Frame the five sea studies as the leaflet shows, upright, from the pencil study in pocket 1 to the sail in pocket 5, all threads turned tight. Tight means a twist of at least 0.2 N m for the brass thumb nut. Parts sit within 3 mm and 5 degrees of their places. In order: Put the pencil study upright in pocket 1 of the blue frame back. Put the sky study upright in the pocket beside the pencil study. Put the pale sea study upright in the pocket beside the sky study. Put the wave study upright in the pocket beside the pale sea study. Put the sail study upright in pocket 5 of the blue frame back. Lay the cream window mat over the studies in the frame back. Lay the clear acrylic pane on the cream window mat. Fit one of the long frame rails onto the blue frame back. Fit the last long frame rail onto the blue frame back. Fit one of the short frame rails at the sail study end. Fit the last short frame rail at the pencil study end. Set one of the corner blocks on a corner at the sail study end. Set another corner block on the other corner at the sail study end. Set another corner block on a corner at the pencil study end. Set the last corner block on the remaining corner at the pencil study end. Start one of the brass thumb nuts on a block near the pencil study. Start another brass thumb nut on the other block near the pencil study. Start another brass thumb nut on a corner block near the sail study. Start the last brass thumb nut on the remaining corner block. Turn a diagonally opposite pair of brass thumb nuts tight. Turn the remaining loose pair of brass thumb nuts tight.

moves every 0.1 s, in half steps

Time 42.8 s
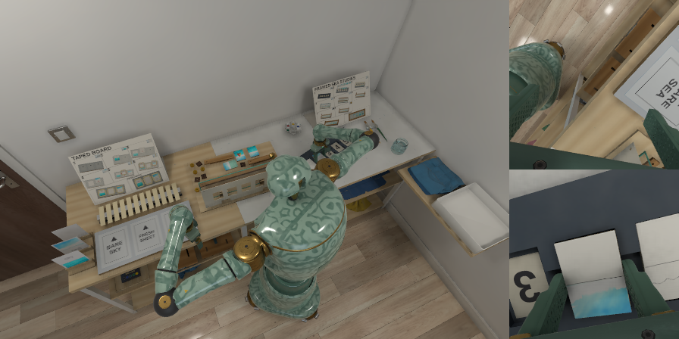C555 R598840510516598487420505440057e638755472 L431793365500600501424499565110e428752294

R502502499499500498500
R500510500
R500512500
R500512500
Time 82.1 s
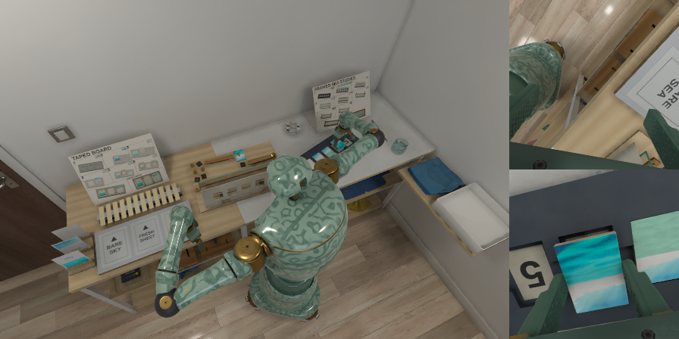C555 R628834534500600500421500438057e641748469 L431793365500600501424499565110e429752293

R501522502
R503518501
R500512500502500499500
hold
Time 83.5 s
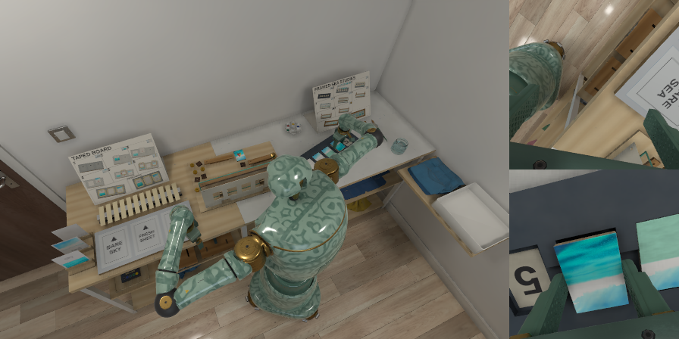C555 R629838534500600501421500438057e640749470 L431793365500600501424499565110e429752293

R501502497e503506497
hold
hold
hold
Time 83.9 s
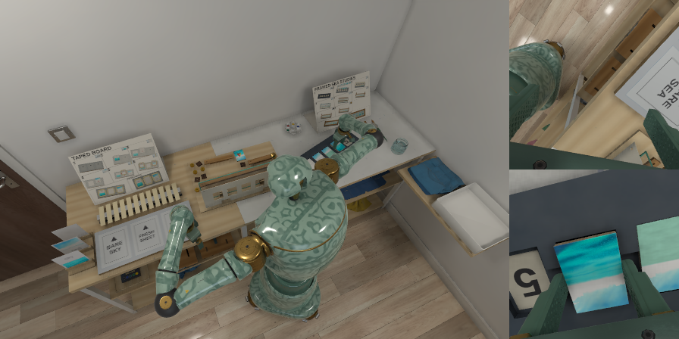C555 R629838534500600501421500438057e640749470 L431793365500600501424499565110e429752293

R499504498500502500500
R501510497
R502512499
R500512500
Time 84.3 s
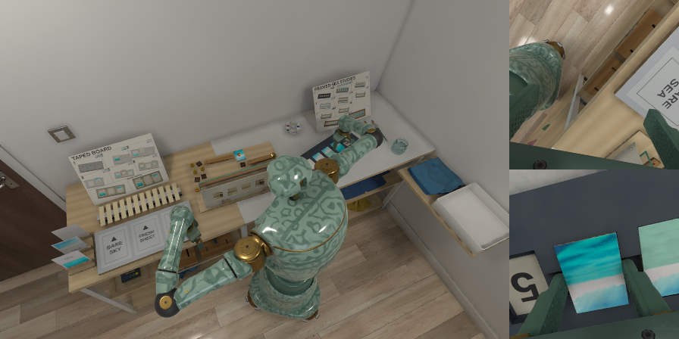C555 R629840534500600501421500439057e640750470 L431793365500600501424499565110e429752293

hold
hold
R502502499500500500510
R502502499500500500507
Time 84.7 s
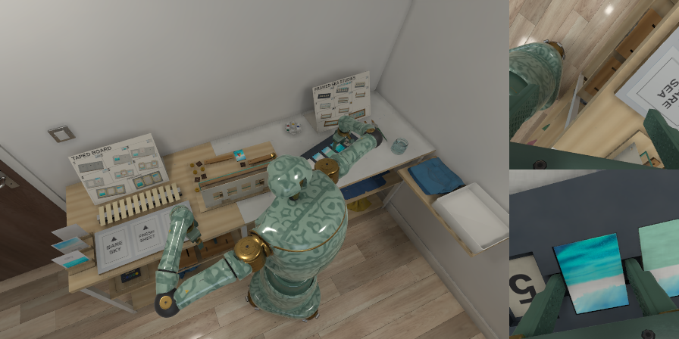C555 R629841534499600501421500439064e639750471 L431793365500600501424499565110e429752293

hold
hold
hold
hold
R496472499500496500500
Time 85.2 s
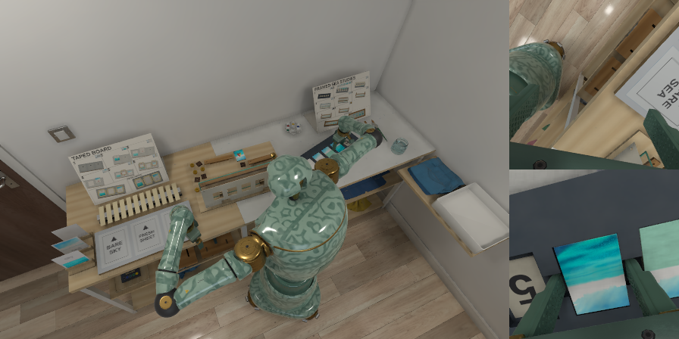C555 R629841534500600501421500439064e639750471 L431793365500600501424499565110e429752293

R485444499500488500497
R454428495500466500500
R419434493498446501500
R389458493498434501500
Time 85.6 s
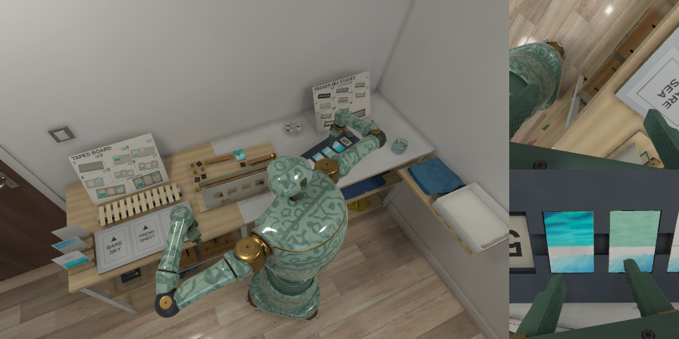C555 R617827533499600501441500419061e642747468 L432793365500600501424499565110e429752293

R370484493498430501500
R363498491500430500500
R365500490500432500500
R367500490500434500500
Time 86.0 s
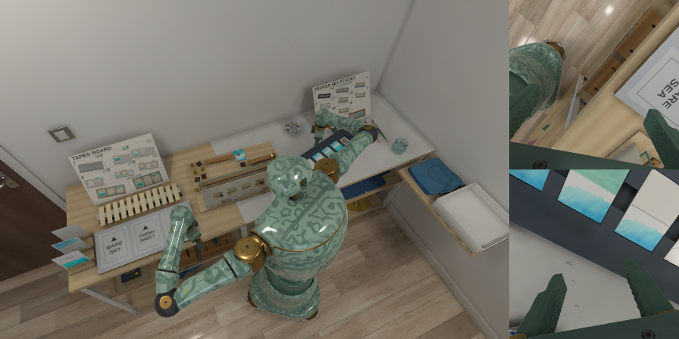C555 R593826531500600500482500402061e635749476 L431793365500600501424499565110e429752293

R367500490498434501500
R367500490498432501500
R367500490500432500500
R365500490501432502500
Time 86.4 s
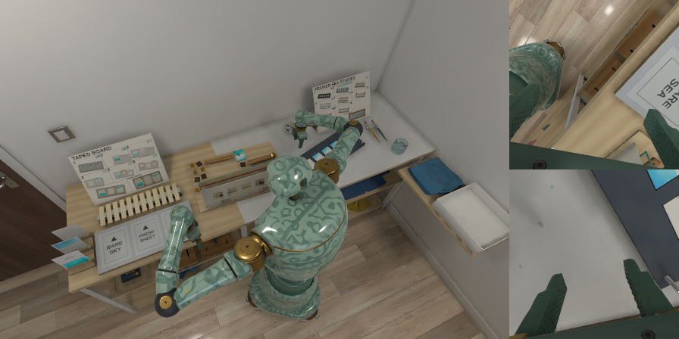C555 R561826529500600500536500407061e621753487 L431793365500600501424499565110e429752293

R368500492501434502500e407508550
R365500490500432500500e401508544
R368496492502434499500e396510537
R366500488500432500500e389514529
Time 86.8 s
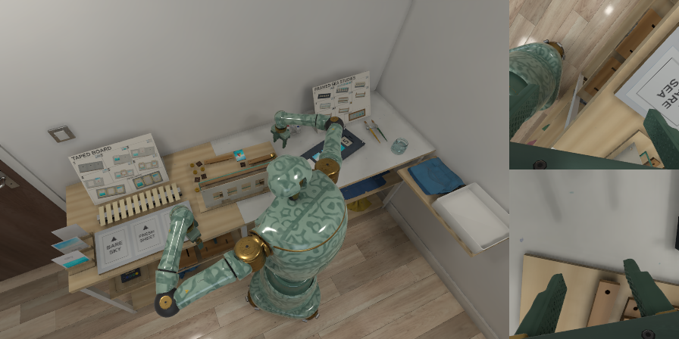C555 R536826527500600500572499431061e600755497 L431793365500600501424499565110e429752293

R368500492501432502500e387514521
R367500490501432502500e381514510
R367500490501434502500
R365500490501434502500
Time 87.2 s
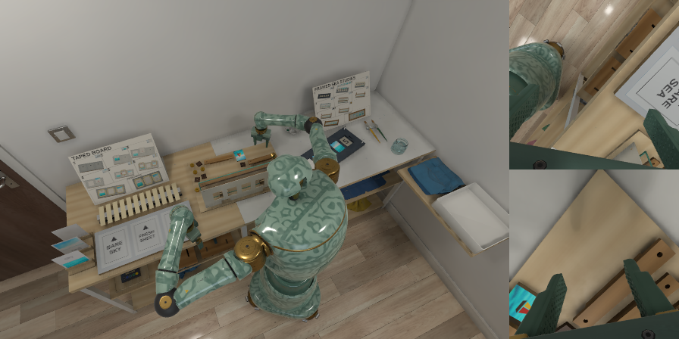C555 R508826526500600499596499473061e575758499 L431793365500600501424499565110e429752293

R368502492501434502500
R370502493503434501500
R377502493503438501500
R406508493503452501500
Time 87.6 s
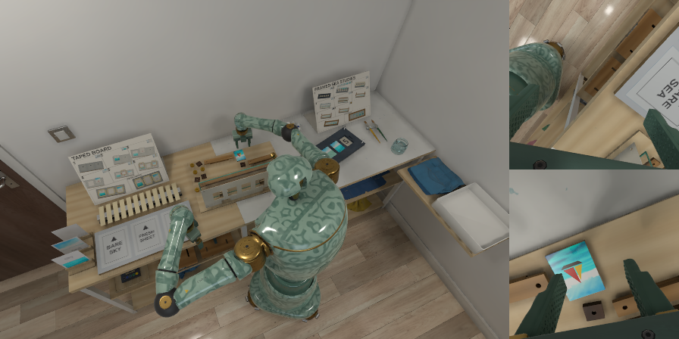C555 R481827524501600499598499520061e545762492 L431793365500600501424499565110e429752293

R437514495501468502500
R473512501501486502500
R492506503503496501500
hold
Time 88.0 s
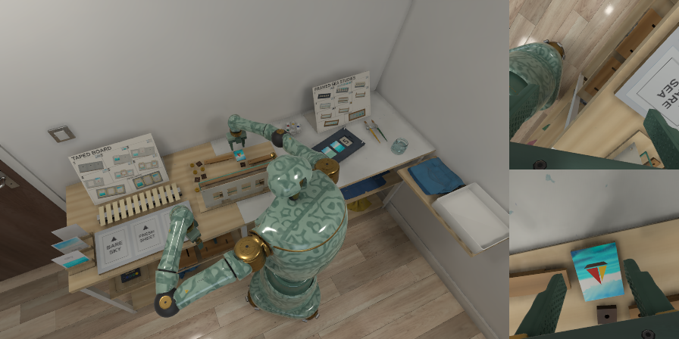C555 R473829523500600500594500535061e532763484 L431793365500600501424499565110e429752293

hold
hold
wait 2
R503500501
hold
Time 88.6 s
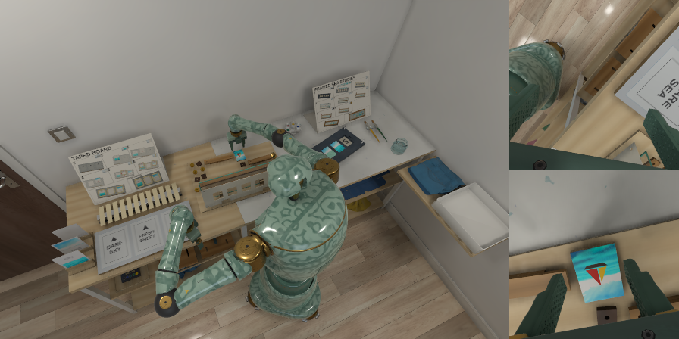C555 R473829523500600500594500535061e533763484 L431793365500600501424499565110e429752293

hold
R502498499
hold
R504506492500498500460
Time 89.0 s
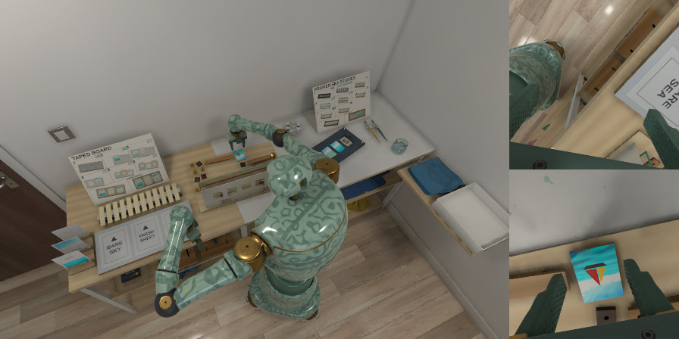C555 R473829523500600500594500535059e533763484 L431793365500600501424499565110e429752293

R508522480500496500460
R511532471500494500460
R512530473500494500479
R507526478
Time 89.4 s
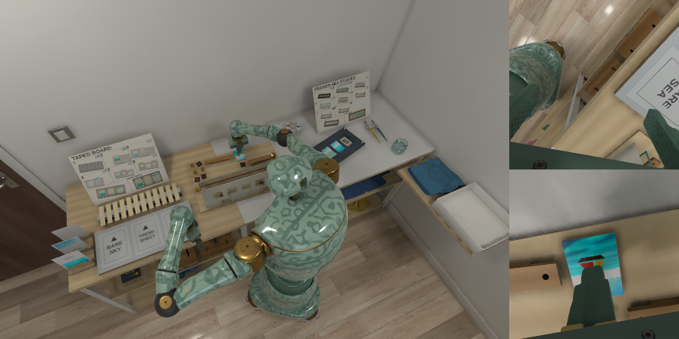C555 R475834518500600500592500538000e539766487 L431793365500600501424499565110e429752293

R503520490
R501518497
R502516499
R501512497
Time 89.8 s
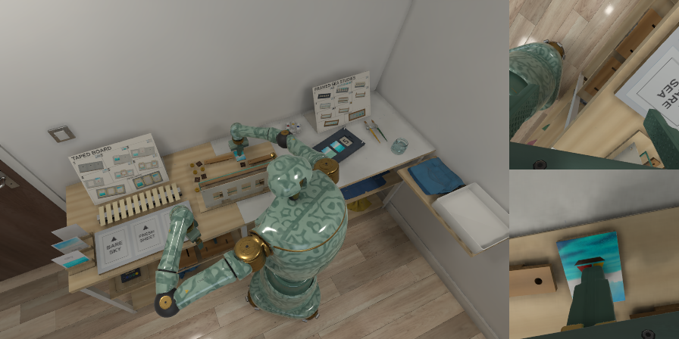C555 R475839517500600500592500538000e539769487 L431793365500600501424499565110e429752293

hold
R500500500
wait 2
R503502501
R507504502
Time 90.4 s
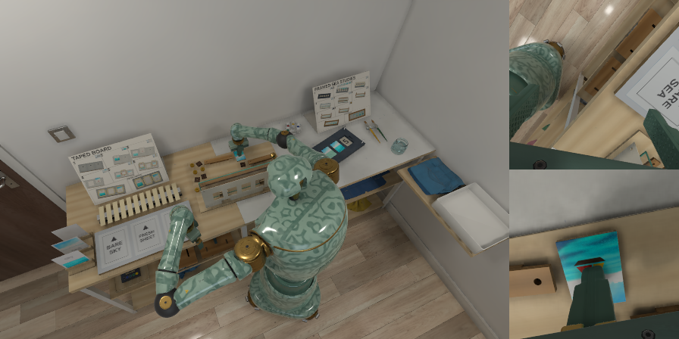C555 R475839517500600500592500538000e539769487 L431793365500600501424499565110e429752293

R512504504
R517504507500500500500
R520504508e517496513
R519502506
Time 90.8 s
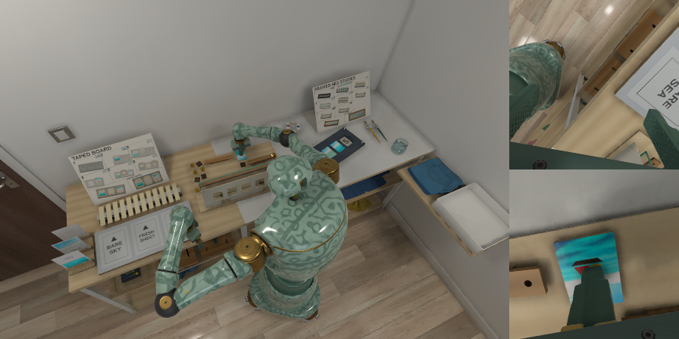C555 R478839518500600500592500538000e542769488 L432793365500600501424499565110e429752293

R517502507
R515498505
R510488503
R504478501
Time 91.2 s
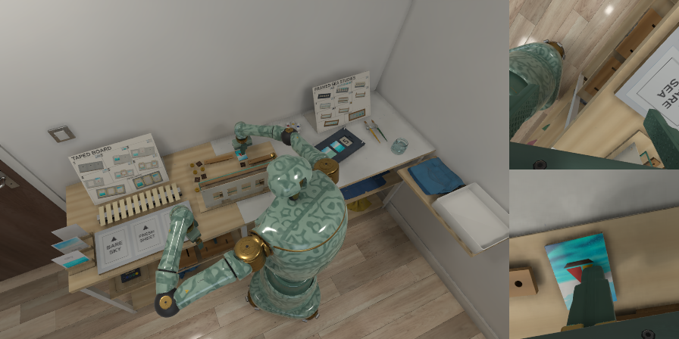C555 R480839519500600500592500538000e545768490 L431793365500600501424499565110e429752293

R502482499
hold
R500498500
hold
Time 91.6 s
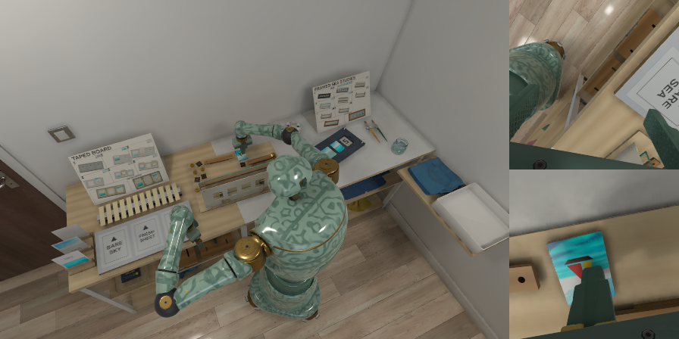C555 R480836519500600500592500538000e546767491 L431793365500600501424499565110e429752293

R500494500500500500540
R498472505500500500540
R494452513500502500540
R490456520500506500528
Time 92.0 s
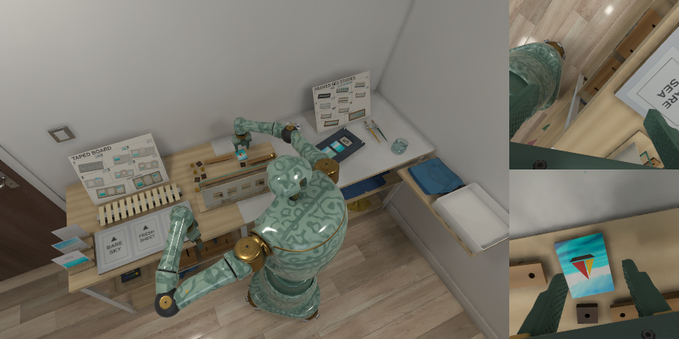C555 R480830521500600500593500537068e545764491 L431793365500600501424499565110e429752293

R488474526500508500500
R490490519500506500500
R496496508
hold
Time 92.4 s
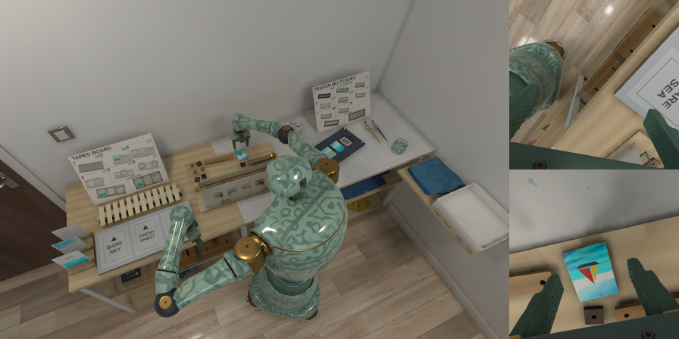C555 R478828524500600500594500534068e541763489 L431793365500600501424499565110e429752293

hold
R501516485500496500460
R501532472500494500460
R500538470500494500460
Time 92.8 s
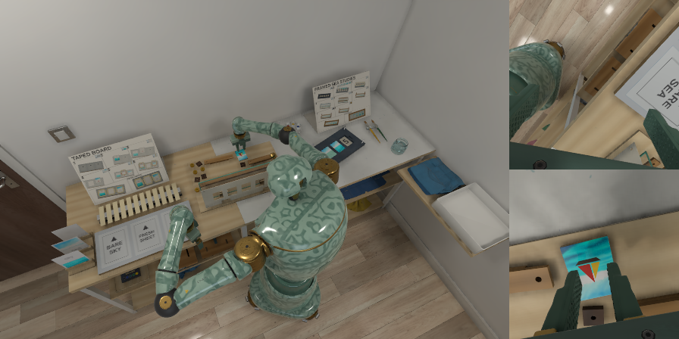C555 R478832521500600500593500537016e542765490 L431793365500600501424499565110e429752293

R500532477500496500472
R501524485500496500500
R502518493
R501516497
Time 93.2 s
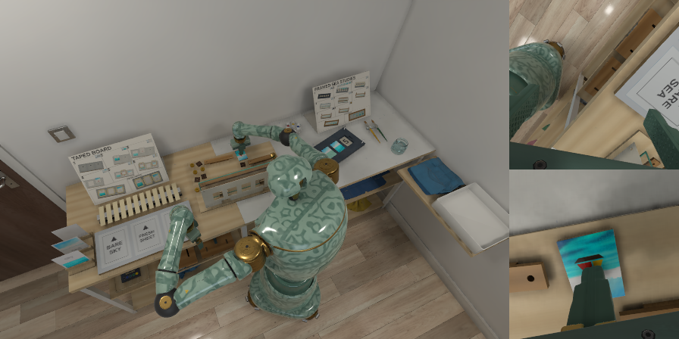C555 R478837518500600500592500539000e543768489 L431793365500600501424499565110e429752293

R500516500
R500510500
hold
hold
hold
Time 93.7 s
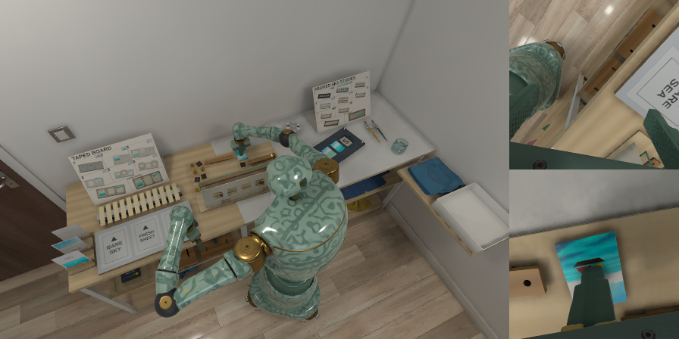C555 R478839518500600500592500539000e542769489 L431793365500600501424499565110e429752293

R504502499
R506502498
R512502498
R516502498
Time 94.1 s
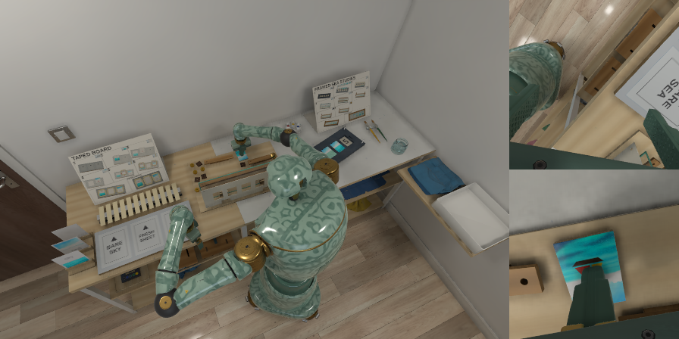C555 R479839518500600500592500539000e544769489 L431793365500600501424499565110e429752293

R518500498
R516496498e517490511
R508486499
R502478499
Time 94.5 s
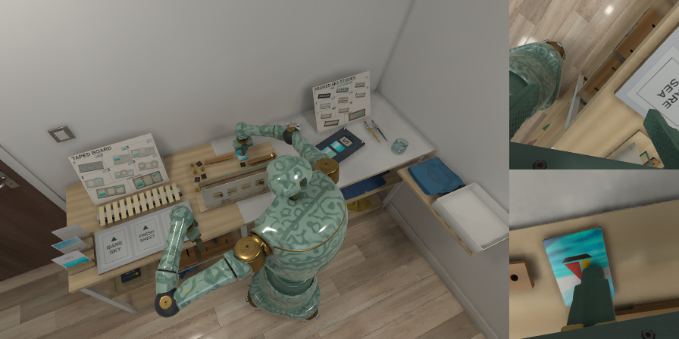C555 R481838518500600500592500539000e547767491 L431793365500600501424499565110e429752293

R499484498
R500492500
hold
hold
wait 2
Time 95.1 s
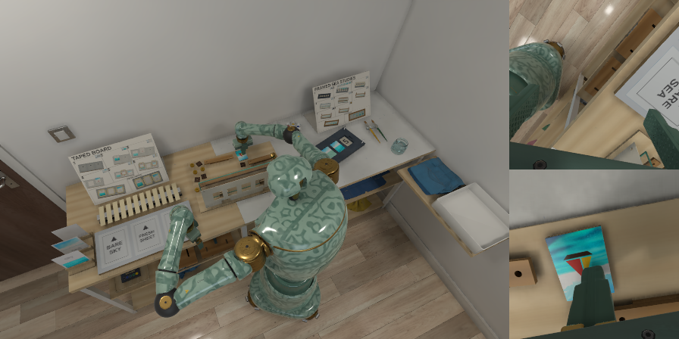C555 R481836518500600500592500539000e548766492 L431793365500600501424499565110e429752293

hold
R499498498
hold
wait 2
R498474505500500500540
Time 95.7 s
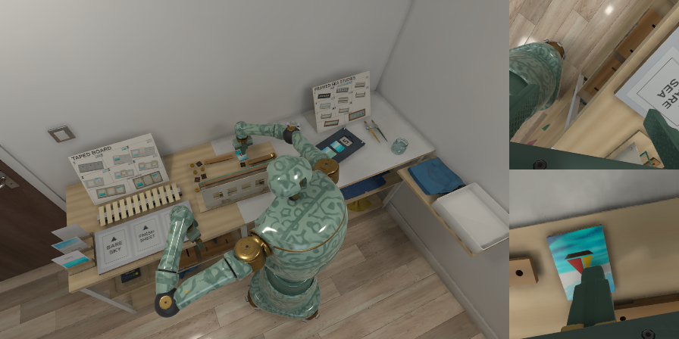C555 R481836517500600500592500539000e548766492 L431793365500600501424499565110e429752293

R494450513500500500540
R489452523500502500540
R486474526500502500537
R490490519
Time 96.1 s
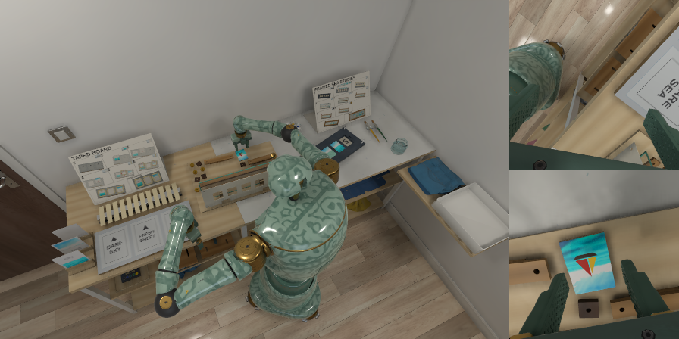C555 R479828522500600500593500538070e544763491 L431793365500600501424499565110e429752293

R496496508
hold
hold
R497484499
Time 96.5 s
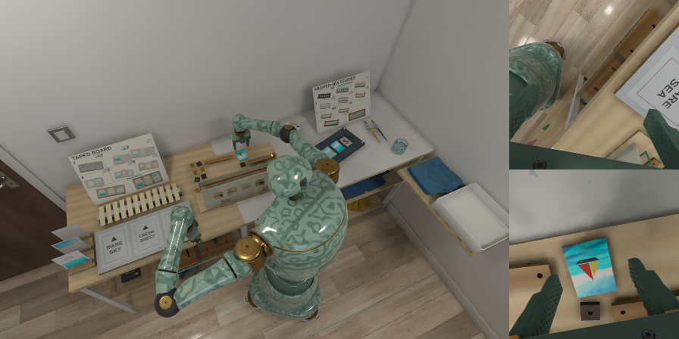C555 R479828523500600500592500538070e543763490 L431793365500600501424499565110e429752293

R494474500500500500493
R489492500
R489520500
R491522499
